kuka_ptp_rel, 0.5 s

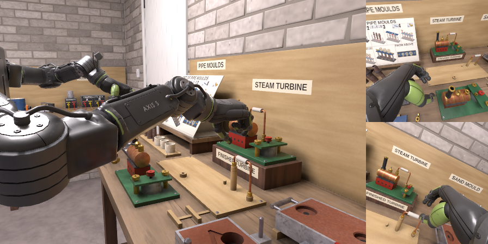R joints 56 56 -52 98 37 -40 54, 641 -269 1041, 49 26 -84, 87 -6 49, 26, tips 15 26 124, 24 67 125, 6 68 125, -10 40 66, -21 39 60. L joints 82 65 -75 131 59 -61 94, 457 140 1068, 10 -54 -83, -98 -18 -1, 35, tips 15 -22 125, 24 -72 125, 6 -72 125, -10 -40 66, -21 -39 60. Torso joints 441. Camera 252 -819 1196, 40 90 -18, 91 -41 -1

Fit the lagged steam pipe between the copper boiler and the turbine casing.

R: PTP_REL {A1 -2.97, A2 -7.31, A3 -0.01, A4 -7.93, A5 -10.50, A6 6.62, A7 -1.30}
R: GRIP(24.2)
R: SET_thumb({thumb_x 0.0, thumb_y 0.9, thumb_z 0.0})
R: SET_index({index_x 0.0, index_y 0.3, index_z 0.0})
R: SET_middle({middle_x 0.0, middle_y -0.2, middle_z 0.0})
R: SET_ring({ring_x 0.1, ring_y -0.1, ring_z 0.3})
R: SET_little({little_x -0.3, little_y -1.0, little_z 0.0})
L: PTP_REL {A1 -5.76, A2 9.04, A3 0.97, A4 2.80, A5 -6.48, A6 5.30, A7 9.69}
